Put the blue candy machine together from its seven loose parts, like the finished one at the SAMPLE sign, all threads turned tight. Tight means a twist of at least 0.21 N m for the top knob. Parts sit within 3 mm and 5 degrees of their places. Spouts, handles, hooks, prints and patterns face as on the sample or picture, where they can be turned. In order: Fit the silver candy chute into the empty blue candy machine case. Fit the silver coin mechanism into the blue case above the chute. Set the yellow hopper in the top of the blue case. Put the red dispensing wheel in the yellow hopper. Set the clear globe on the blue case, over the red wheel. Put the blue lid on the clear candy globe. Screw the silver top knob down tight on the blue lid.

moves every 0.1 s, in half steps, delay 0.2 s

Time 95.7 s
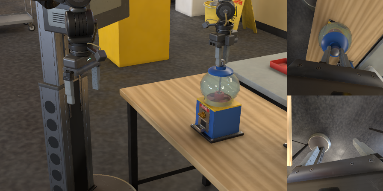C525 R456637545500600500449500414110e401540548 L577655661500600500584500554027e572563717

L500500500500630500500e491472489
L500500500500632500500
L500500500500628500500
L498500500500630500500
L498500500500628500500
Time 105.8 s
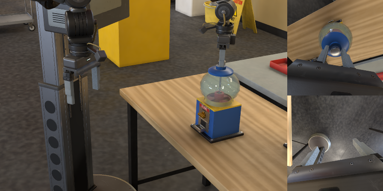C525 R456637545500600500449500414110e401540548 L577656661500600500517500598040e567550712

L500500500500408500500
L500500500500380500500
L500500502500372500500
L500500502500370500500
L500500500500372500500
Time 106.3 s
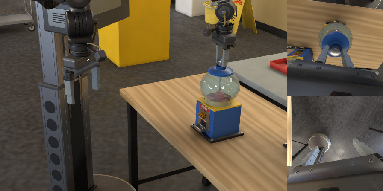C525 R456637545500600500449500414110e401540548 L577656661500600500450500587040e569555714

L500500500500372500500
L500500500500372500500
L500500502500372500500e507522509
L500500502500372500500
L500500500500372500500e504512504
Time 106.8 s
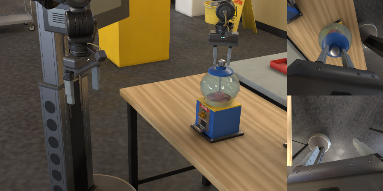C525 R456637545500600500449500414110e401540548 L577656661500600500400500499040e572561717

L500500500500370500500e502508502
L500498500500370500500e500502500
L498500500500370500500e500496502
L498500500500372500500
L500500500500372500500e500500500
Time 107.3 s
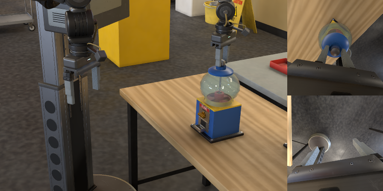C525 R456637545500600500449500414110e401540548 L577656661500600500452500412040e572563717

L500500500500372500500e500502500
L500500500500372500500e498494498
L500500500500372500500e500500500
L500498500500370500500e500498500
L500500502500370500500e500500500
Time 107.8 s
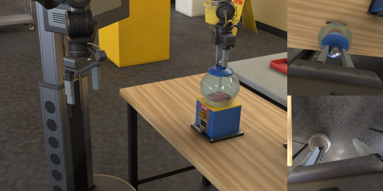C525 R456637545500600500449500414110e401540548 L577655661500600500561500421040e572563717

L500500502500372500500e498496496
L500500500500370500500e500502500
L500498500500370500500e500500500
L500500500500370502500e502508502
L500500500500380500460e500498500
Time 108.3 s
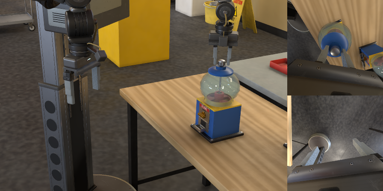C525 R456637545500600500449500414110e401540548 L577655661500600500600500504040e572563717

L500502500500418500500e498492498
hold
hold
L500498500500500500500
hold
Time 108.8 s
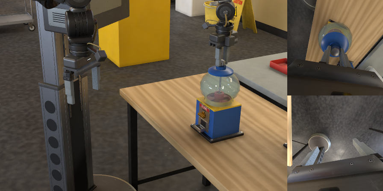C525 R456637545500600500449500414110e401540548 L577656661500600500582500557027e572562717

L500498500500508500500
L500498500500546500500
L500498500500592500500
L500498500500622500500e493472493
L500498500500628500500
L500498500500628500500
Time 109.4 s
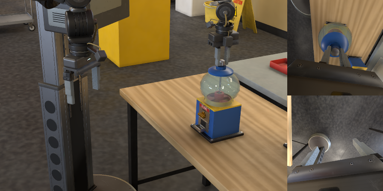C525 R456637545500600500449500414110e401540548 L577656661500600500600500503027e571560716

L500498500500630500500e489470489
L500498500500630500500e493480493
L500498500500628500500
L500498500500628500500e500496500
L500498500500628500500
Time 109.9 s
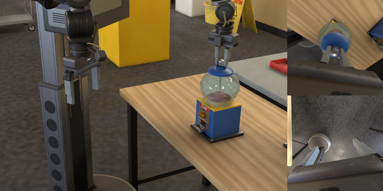C525 R456637545500600500449500414110e401540548 L577656661500600500560500420027e569555714

L500498500500630500500e502504502
L500498500500630500500
L500498500500630500500e502504502
L500498500500630500500
L500498500500630500500e502502502
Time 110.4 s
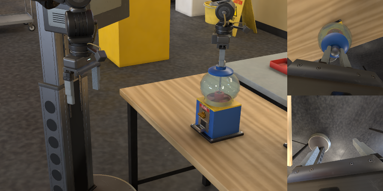C525 R456637545500600500449500414110e401540548 L577656661500600500460500408027e569554714

L500498500500630500500e502502504
L500498500500628500500
L500498500500630500500e502502504
L500498500500628500500
L500498500500628500500e502504502
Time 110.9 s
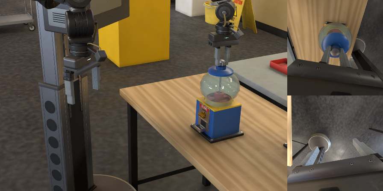C525 R456637545500600500449500414110e401540548 L577656661500600500400500490027e569554714

L500498500500628500500
L500498500500630500500e502502504
L500498500500630500500
L500498500500630500500
L500498500500628500500
